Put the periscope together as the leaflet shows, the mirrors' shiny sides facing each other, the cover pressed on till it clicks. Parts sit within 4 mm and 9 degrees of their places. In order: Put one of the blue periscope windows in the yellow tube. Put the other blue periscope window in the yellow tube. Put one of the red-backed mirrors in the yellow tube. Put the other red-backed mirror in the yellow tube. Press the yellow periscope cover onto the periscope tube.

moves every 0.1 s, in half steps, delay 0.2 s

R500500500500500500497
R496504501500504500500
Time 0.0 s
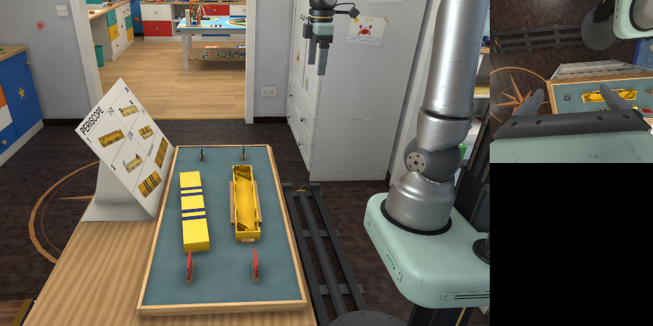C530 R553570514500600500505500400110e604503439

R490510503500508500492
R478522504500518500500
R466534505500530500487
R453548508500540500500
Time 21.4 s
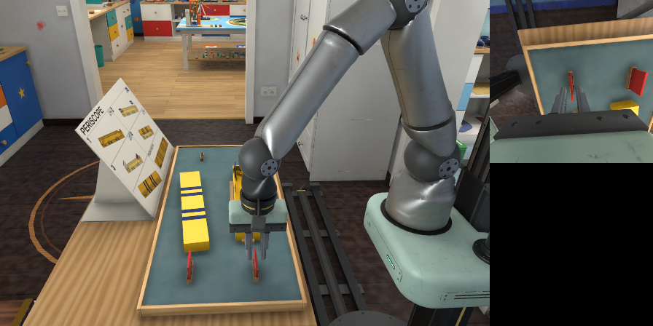C530 R508637393500600500400500495018e565514420

R500512500
R500510500
R500508500
hold
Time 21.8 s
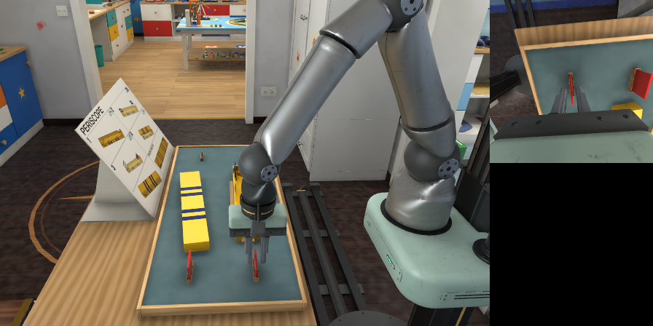C530 R508640393500600500400500495018e563515419

hold
R500500500500500500482
hold
hold
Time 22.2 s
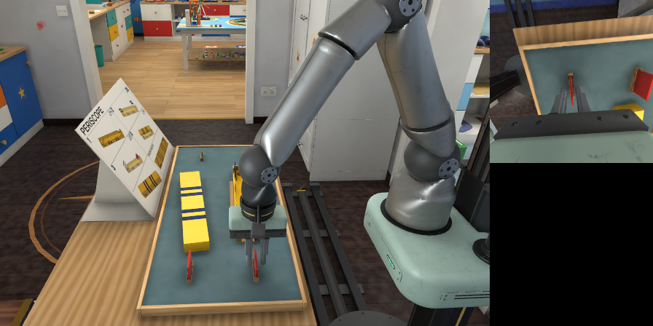C530 R508641393500600500400500495018e563515419

hold
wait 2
R500490500
R500476500
R500456500
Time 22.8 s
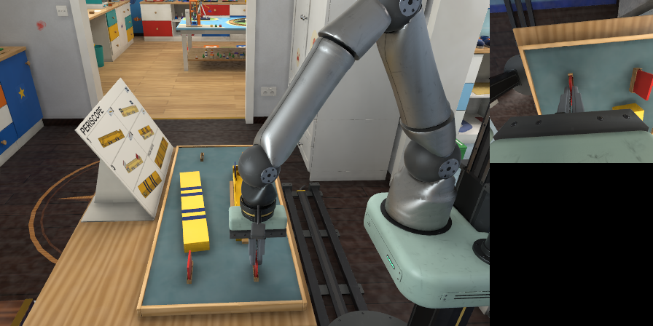C530 R508641393500600500400500495003e563515419

R499442504500498500500
R498442515500490500500
R496452530500480500500
R492470550500466500500
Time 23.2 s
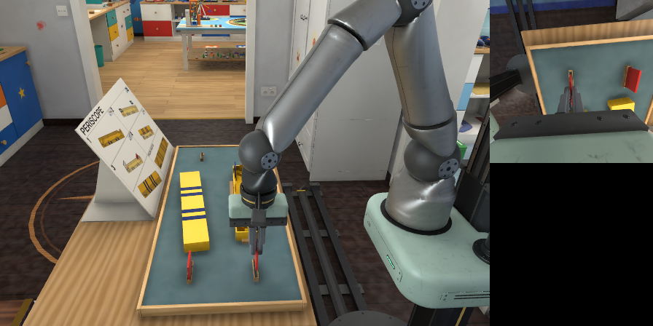C530 R508632393500600500400500494003e568512421

R489484567500454500500
R488494580501446498500
R488498582502444499500e498500538
R487502576500448500500e499500535
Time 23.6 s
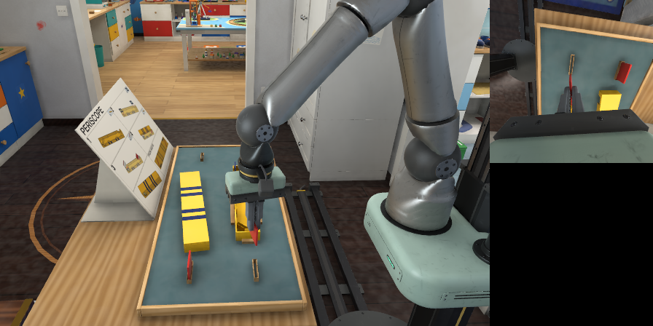C530 R506624404500600500405499470003e573509426

R489502567500456500500
R492512550502466499500
R495522536502474499500
R497532521500484500500
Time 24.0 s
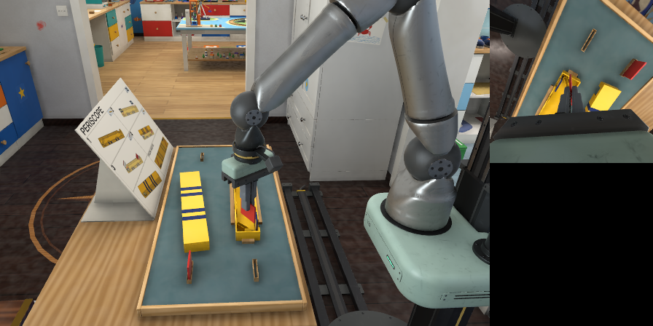C530 R503624420500600500424500435003e573509434

R500536508
R499530502
R498518501
R500508500
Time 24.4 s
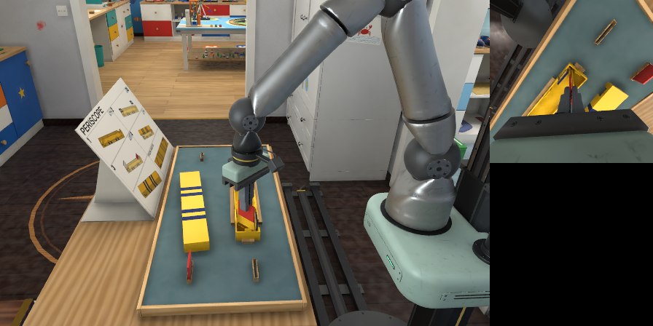C530 R503631426500600500433500426003e569511436

hold
hold
hold
hold
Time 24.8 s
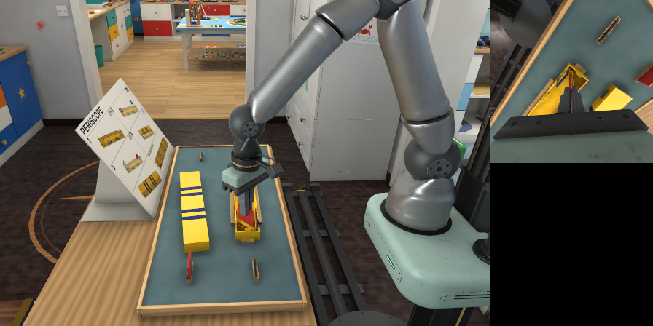C530 R503633426500600500432500426003e567512436

R499500498
R499504498
R499508498
R500510500
R500512500
R500512500
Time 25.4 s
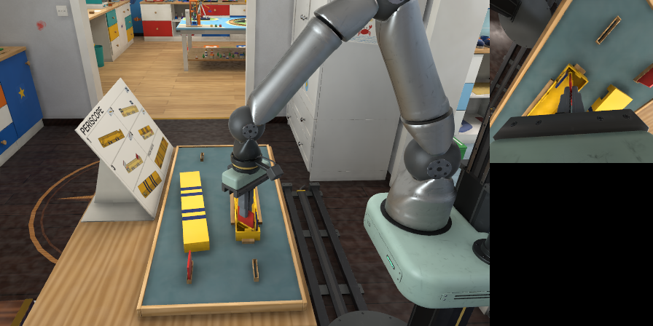C530 R502634425500600500432500426003e566512436

R502512499
R502510499
R500510500
R500512500
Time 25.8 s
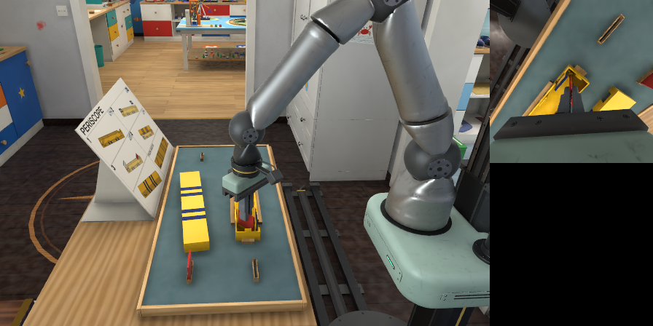C530 R503637425500600500432500426003e565513436

R500512500
R500508500
hold
hold
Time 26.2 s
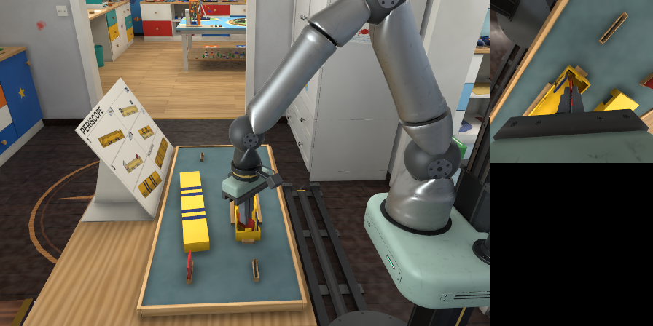C530 R503640425500600500432500426003e563514436

R500500500498498501515
hold
R500500500500500500500
hold
hold
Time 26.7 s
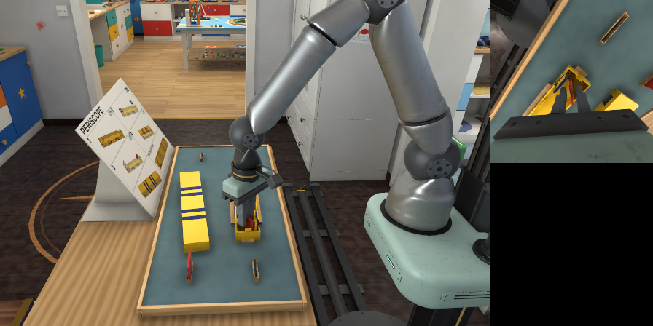C530 R503640425500600499433499426018e563514436

R500498500
R500490500
R498478501
R498460499500502500500
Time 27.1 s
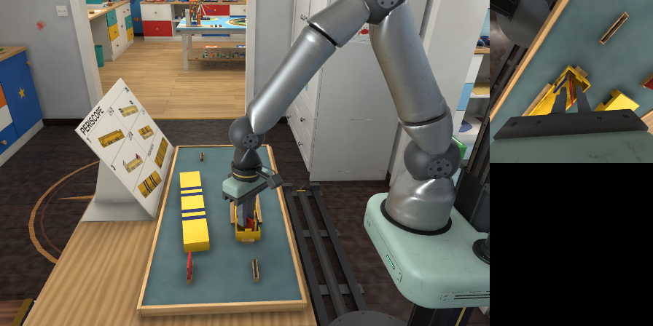C530 R503640425500600500433500426018e563514436

R494450491500506500500
R484456479500514500500
R470472466500522500500
R456486450500532500500
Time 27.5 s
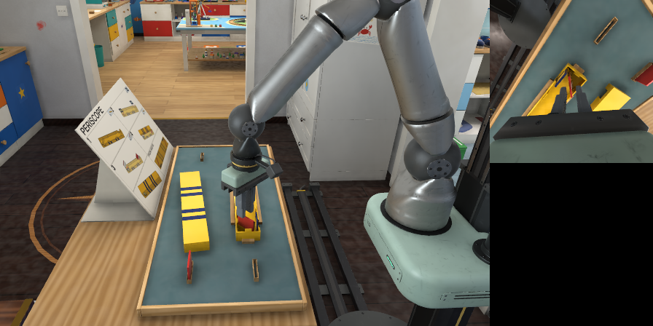C530 R502632424500600500431500427018e568512435

R443496434500542500500
R434502424500550500500
R434502422500550500500
R440500429500546500500
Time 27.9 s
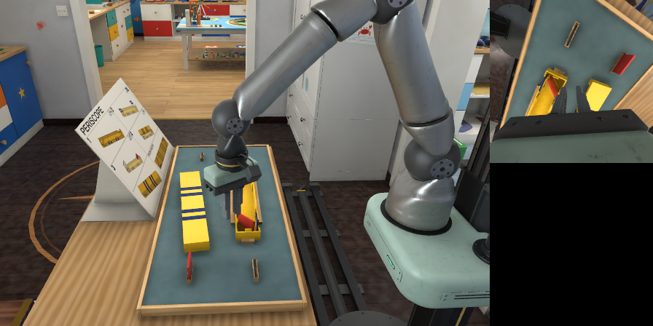C530 R492628414500600500416500446018e563514430

R446500436500542500500
R453506446500536500500
R462514458501528502500e468528480
R476524473501518502500e474522488
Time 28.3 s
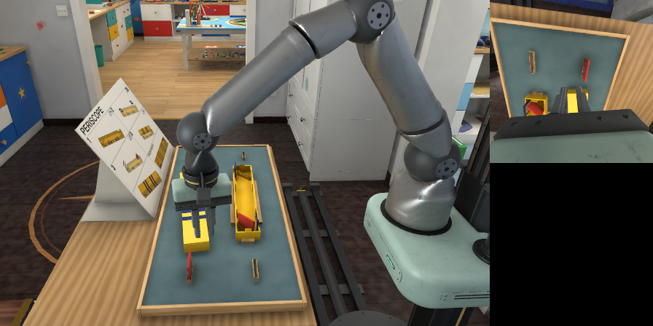C530 R479628398501600500402501479018e552522421

R488530487498510501500e480518489
R494526493e488512493
R498518499e493506498
Re498502501
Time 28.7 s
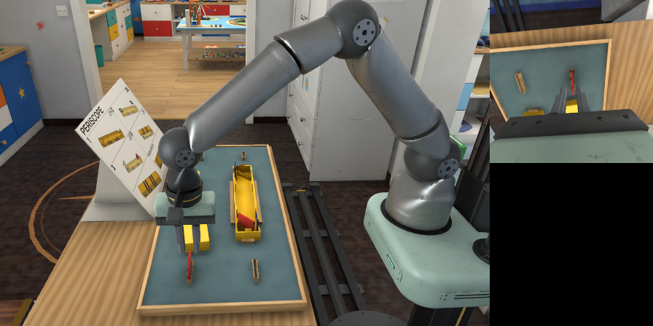C530 R473633391501600500400501495018e546527417

hold
hold
hold
hold
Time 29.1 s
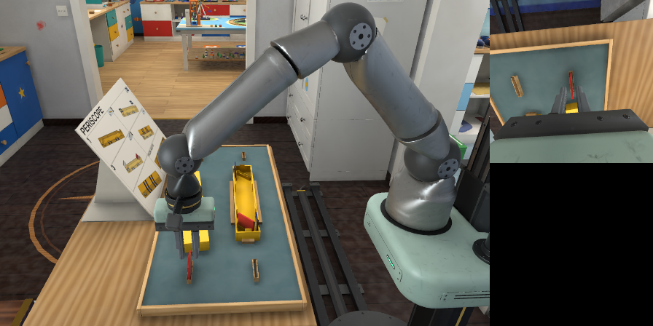C530 R473635391500600500400500495018e545528417

R500502500
R501506502
R499508502
R498508501
R500510500
R500512500
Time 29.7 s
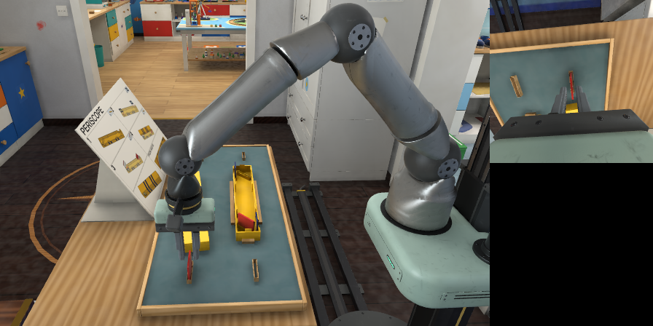C530 R473636391500600500400500495018e545528417

R500512500
R500512500
R500510500
R500510500
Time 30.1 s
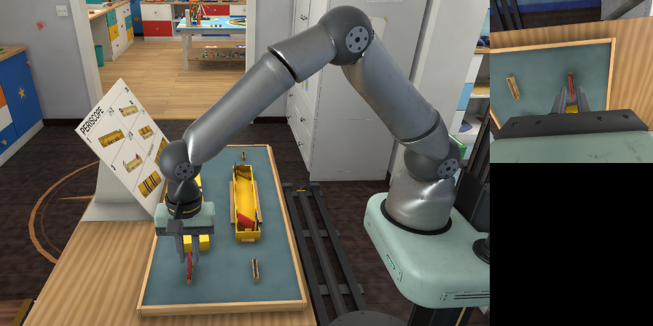C530 R473638391500600500400500495018e544529416

R500510500
hold
hold
R500498500501500502482
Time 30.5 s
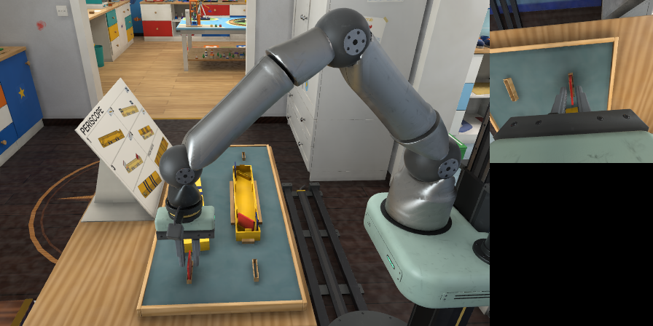C530 R473641391500600500400500495018e543530416

hold
hold
hold
hold
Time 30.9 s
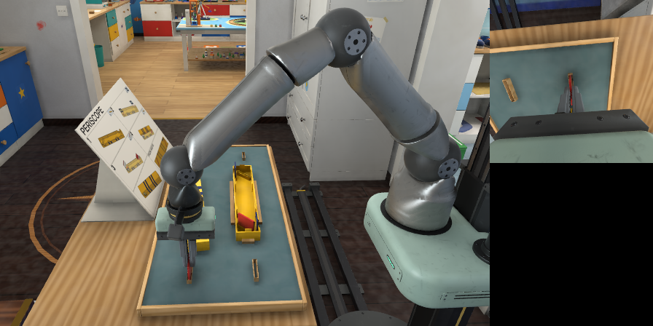C530 R473641391499600500400499495003e543530416

hold
R500490500
R500474500
R501452502
R502438506
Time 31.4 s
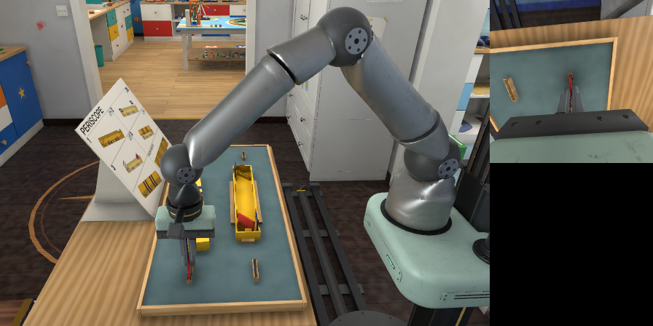C530 R473639391499600500400499495003e543530416

R505440519499496498500
R512454536501492498500
R518474561502486499500
R524488583500480500500
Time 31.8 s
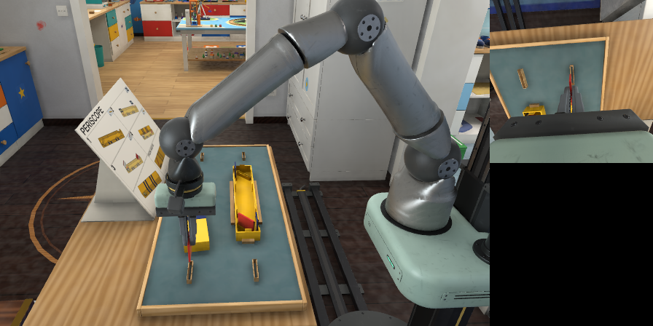C530 R474627394500600500400500493003e548525418

R527496596500478500500
R531498601500478500500
R531500603500476500500
R530500606499476498500e526486551
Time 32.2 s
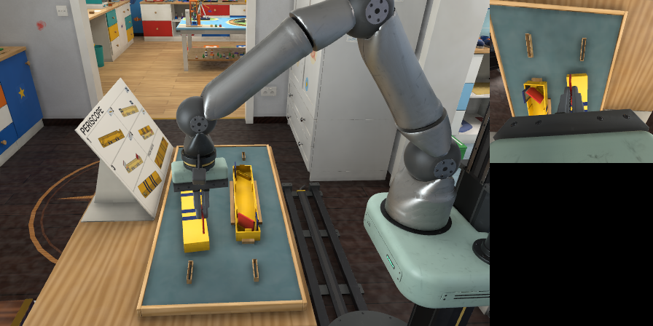C530 R479624413500600500402500478003e555519426

R529500604501476498500e525488549
R532500605502476499500
R531500603500476500500
R530500606500476500500
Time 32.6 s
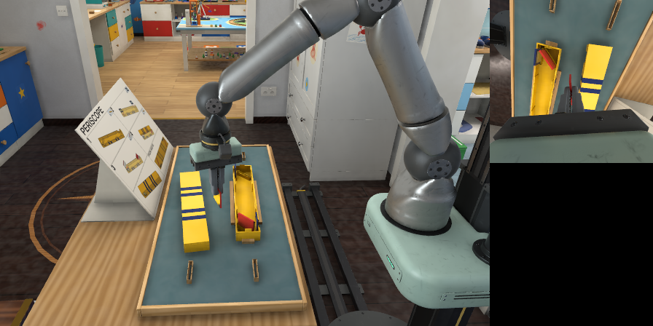C530 R486624436500600500408500460003e561516437

R530500606500476500500
R531500603500476500500
R529500604502476499500
R528500600502478499500
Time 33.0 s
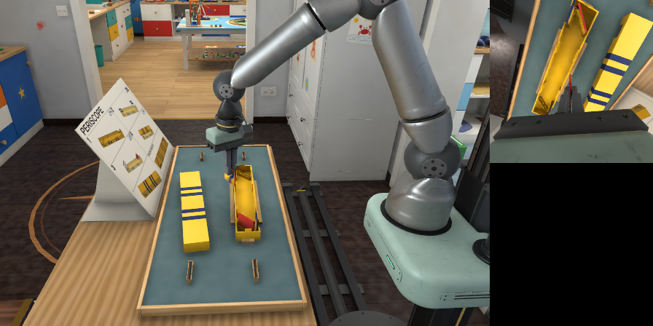C530 R493624460500600500417500444003e566514446

R526500590500480500500
R523502579500482500500
R518510561500486500500
R513518542502490499500
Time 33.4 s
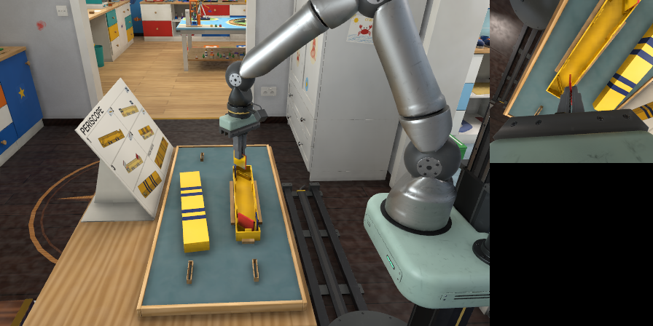C530 R499624481500600500428500431003e569514453

R507530525502494499500
R503538510
R501532504
R500520500
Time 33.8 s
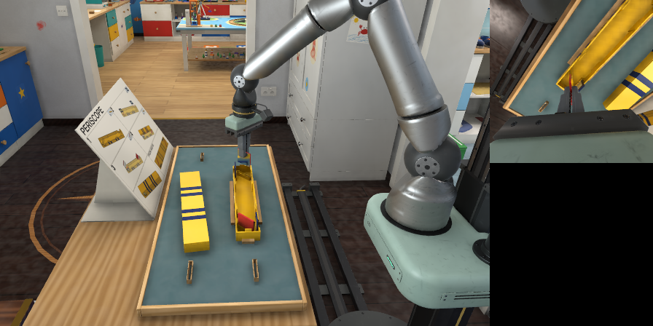C530 R502629489500600500433500426003e568516458

hold
R500502500
hold
hold
